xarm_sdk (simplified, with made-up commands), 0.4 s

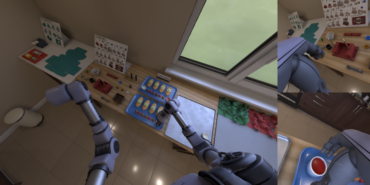R 295 -283 70, 0 -1 -100, -33 95 -1, 67, tips 15 6 124, 24 87 125, 5 87 126, -11 40 66, -27 37 59. L 608 166 390, 0 0 -100, -100 0 0, 96, tips 15 12 123, 26 -105 124, 5 -106 125, -16 -106 122, -40 -102 103. Base. Camera 219 -28 913, 44 -20 -88, -42 -91 0
right.set_servo_cartesian([295.3, -283.3, 69.9, -179.6, -0.2, -161.0])
right.set_gripper_position(589)
right.move_thumb(15.1, 5.6, 124.4)
right.move_index(24.1, 86.9, 125.4)
right.move_middle(5.0, 87.4, 125.5)
right.move_ring(-11.3, 40.1, 65.9)
right.move_little(-27.0, 37.4, 59.3)
left.set_servo_cartesian([608.1, 165.6, 390.4, 180.0, -0.1, -90.0])
left.set_gripper_position(850)
left.move_thumb(15.0, 12.0, 123.1)
left.move_index(25.9, -105.4, 124.4)
left.move_middle(5.0, -106.2, 125.3)
left.move_ring(-16.1, -106.3, 121.7)
left.move_little(-39.7, -102.0, 103.2)
base.move(0.0, 0.0, 0.0)

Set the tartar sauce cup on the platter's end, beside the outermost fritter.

right.set_servo_cartesian([227.7, -355.1, 69.8, -180.1, -0.2, -163.7])
right.set_gripper_position(590)
right.move_thumb(15.2, 5.8, 124.5)
right.move_index(24.2, 86.8, 125.4)
right.move_middle(5.0, 87.2, 125.6)
right.move_ring(-11.4, 40.2, 65.4)
right.move_little(-27.2, 37.3, 59.4)
left.set_servo_cartesian([608.0, 165.5, 390.3, 180.0, 0.0, -90.0])
